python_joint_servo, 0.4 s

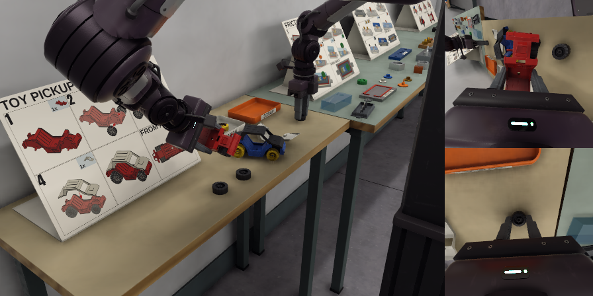R joints 26 51 -49 51 -56 -17 70, 410 -483 20, 0 0 -100, 0 -100 0, 31. L joints 31 37 -71 85 -38 5 -68, 391 -9 116, 0 -76 -65, -1 65 -76, 49. Torso joints 916. Base. Camera -191 672 536, 56 -70 -45, -78 -62 -2
right.servo_j([0.451, 0.892, -0.852, 0.890, -0.969, -0.292, 1.229])
right.gripper.move(0.031)
left.servo_j([0.542, 0.649, -1.242, 1.489, -0.666, 0.083, -1.189])
left.gripper.move(0.049)
torso.move(0.916)
base.move(0.000, 0.000, 0.000)

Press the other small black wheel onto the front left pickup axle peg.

right.servo_j([0.448, 0.972, -0.866, 1.024, -1.011, -0.289, 1.321])
right.gripper.move(0.016)
left.servo_j([0.541, 0.651, -1.241, 1.492, -0.667, 0.082, -1.188])
left.gripper.move(0.032)
